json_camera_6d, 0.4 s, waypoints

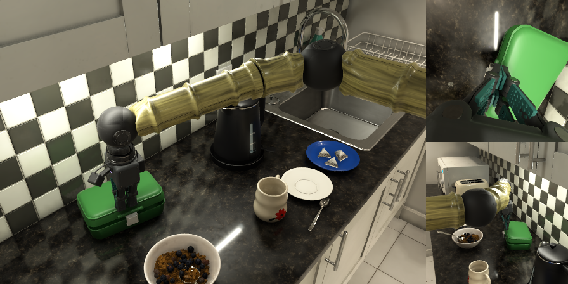R -217 149 940, -7 79 61, -54 -55 64, 0. Camera 751, 0 -83 -56
{"arm": {"position": [-0.217, 0.149, 0.940], "rotation": [-0.842, 0.283, -0.460, -0.535, -0.549, 0.641], "gripper": 0.000}}

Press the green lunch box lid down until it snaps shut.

{"arm": {"position": [-0.216, 0.172, 0.959], "rotation": [-0.839, 0.293, -0.459, -0.542, -0.530, 0.652], "gripper": 0.005}}
